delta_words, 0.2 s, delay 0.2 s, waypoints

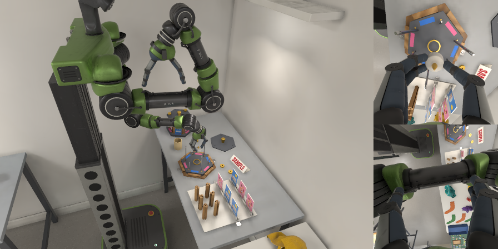R -83 408 815, 0 100 0, 97 0 24, 126, tips 0 -75 146, 12 74 147, -12 74 147. L 83 1015 1107, 0 100 0, 88 0 48, 29, tips 0 23 145, 12 -23 146, -12 -23 146. Base. Camera 2020, 0 60 80, 100 -1 0

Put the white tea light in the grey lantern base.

R right 0 tipaway 0 L left 5 down 62 ccw 1 close 14t500492498i500507498m500508498 B500500500
